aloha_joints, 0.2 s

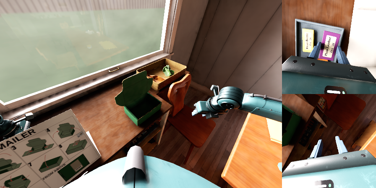R joints 62 77 -76 126 59 -71 59, 416 -323 182, 37 -4 -93, -10 -99 0, 43. L joints 72 82 -106 75 113 -54 -81, 378 547 67, 11 -21 -97, -89 -46 0, 49. Torso joints 458. Base. Camera 113 -4 612, 74 -3 -67, -4 -100 0
[1.260, 1.432, -1.844, 1.308, 1.977, -0.938, -1.410, 0.45, 1.091, 1.344, -1.333, 2.201, 1.023, -1.243, 1.034, 0.39, 0.458, 0.000, 0.000, 0.000]

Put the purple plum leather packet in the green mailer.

[1.356, 1.469, -1.771, 1.434, 1.857, -1.063, -1.238, 0.41, 1.090, 1.343, -1.333, 2.199, 1.024, -1.243, 1.033, 0.39, 0.458, 0.000, 0.000, 0.000]
